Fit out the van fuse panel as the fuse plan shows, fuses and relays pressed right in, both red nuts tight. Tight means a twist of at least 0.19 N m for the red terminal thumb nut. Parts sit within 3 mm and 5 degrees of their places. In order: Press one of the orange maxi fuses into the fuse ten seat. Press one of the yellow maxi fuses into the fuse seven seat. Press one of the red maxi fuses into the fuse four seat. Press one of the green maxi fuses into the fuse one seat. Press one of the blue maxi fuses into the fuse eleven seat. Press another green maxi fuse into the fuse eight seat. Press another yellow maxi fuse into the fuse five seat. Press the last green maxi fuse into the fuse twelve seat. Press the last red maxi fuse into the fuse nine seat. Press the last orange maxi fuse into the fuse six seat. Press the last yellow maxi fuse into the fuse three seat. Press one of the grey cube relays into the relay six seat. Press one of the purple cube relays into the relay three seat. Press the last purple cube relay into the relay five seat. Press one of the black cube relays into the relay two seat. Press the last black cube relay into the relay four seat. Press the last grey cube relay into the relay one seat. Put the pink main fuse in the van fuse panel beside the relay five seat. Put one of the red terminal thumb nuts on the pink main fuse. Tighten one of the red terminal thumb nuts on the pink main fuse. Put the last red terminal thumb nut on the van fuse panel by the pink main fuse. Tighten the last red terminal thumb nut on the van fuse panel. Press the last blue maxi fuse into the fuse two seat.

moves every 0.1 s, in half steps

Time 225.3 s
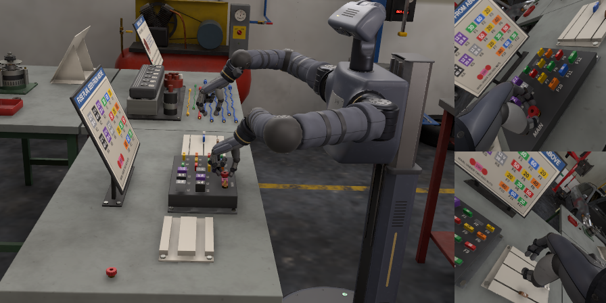C520 R491636737500600500400500496023t514528624i524566625m506565625r490540566l478539560e566598801 L506661656500600501596500470021t515472624i524436625m506436625r490460566l478461559e539598567

L500500502498454500500t500497500i500504500m500504500
L500500502498482500500t500501500i500504500m500505500
Lt501501500i500504500m500499500
Lt501497500i499500500m500501500
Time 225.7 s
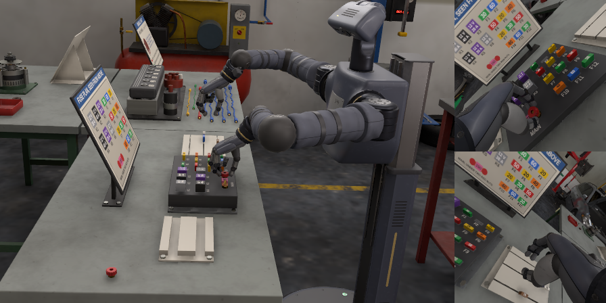C520 R491636736500600500400500496023t514528624i524566625m506565625r490540566l478539560e566598801 L506661657500600500599500484020t514473624i524439626m507437626r490460566l478461559e536600572

Lt502489498i499502499m500504498r500500499
L504500498t502483496i499507498m499508497r500500497l501499497
Lt503478493i498511496m499511495
L502500498500506500500m499512495r500500497
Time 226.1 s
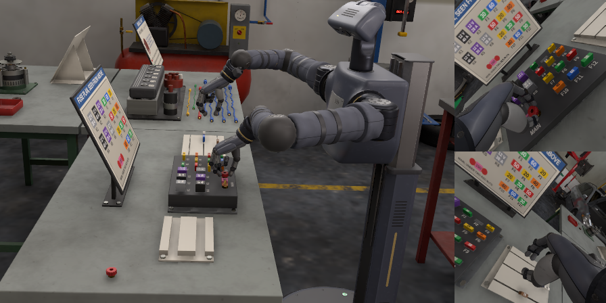C520 R491636737500600500400500496023t514528624i524566625m506565625r490540566l478539560e566598801 L507662657500600500599500484016t515469624i524439625m506438625r490460563l479460556e536600572

L502500498500516500500t502479493i498513496m500513495r500500497l500500498
L502500498500526500500t502478492l500500498
L502500498500534500500t502475491i498515495m499513495r500500497l500499498
L502500498500538500500t501472489i497516494m499515493r500500497l501499498
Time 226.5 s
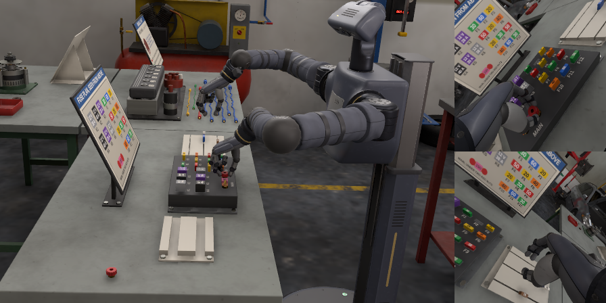C520 R491636737500600500400500496023t514528624i524566625m506565625r490540566l478539560e566598801 L507662656500600500593500464015t517469624i525439626m506439625r490460560l479460554e539599568

L502500500500540500500t500471488i496517493m499515493l500499498
L502500500502540498500r500499497l500499498
L502500500502540498500l500499498e514488482
L502500500500540500500t497472488
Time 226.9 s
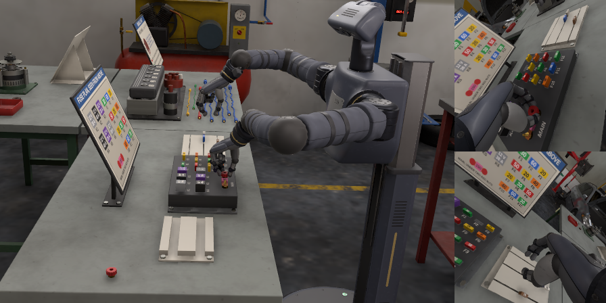C520 R491636737500600500400500496023t514528624i524566625m506565625r490540566l478539560e566598801 L507662656500600500579500438014t519468624i523438626m505440625r490459557l478458551e542598563

L502500500500540500500r500499499
L502500500502538500500
L502498500502538500500t494472488r499499499
L502498500500536500500e502484500
